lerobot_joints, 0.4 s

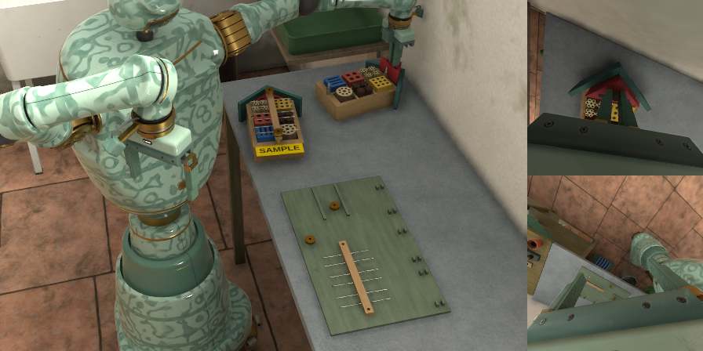R joints 148 42 -113 87 -103 135 -113, 440 -261 456, -1 0 -100, -96 -26 1, 110. L joints 128 101 -122 52 118 -104 52, 207 785 115, 0 0 -100, 93 -38 0, 11. Torso joints 350. Base. Camera 1196 -760 1262, -53 52 -67, 71 70 -2
{"right_j1.pos": 147.7, "right_j2.pos": 41.6, "right_j3.pos": -112.5, "right_j4.pos": 86.7, "right_j5.pos": -103.5, "right_j6.pos": 134.6, "right_j7.pos": -112.7, "right_grip.pos": 100, "left_j1.pos": 128.0, "left_j2.pos": 101.3, "left_j3.pos": -122.0, "left_j4.pos": 51.5, "left_j5.pos": 118.3, "left_j6.pos": -103.8, "left_j7.pos": 52.5, "left_grip.pos": 10, "t1.pos": 349.8, "forward.pos": 0.0, "left.pos": 0.0, "turn_left.pos": 0.0}

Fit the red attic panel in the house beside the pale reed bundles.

{"right_j1.pos": 147.7, "right_j2.pos": 41.6, "right_j3.pos": -112.5, "right_j4.pos": 86.7, "right_j5.pos": -103.5, "right_j6.pos": 134.6, "right_j7.pos": -112.7, "right_grip.pos": 100, "left_j1.pos": 127.7, "left_j2.pos": 101.1, "left_j3.pos": -124.6, "left_j4.pos": 51.1, "left_j5.pos": 118.9, "left_j6.pos": -100.7, "left_j7.pos": 50.9, "left_grip.pos": 7, "t1.pos": 349.8, "forward.pos": 0.1, "left.pos": -0.1, "turn_left.pos": 0.0}
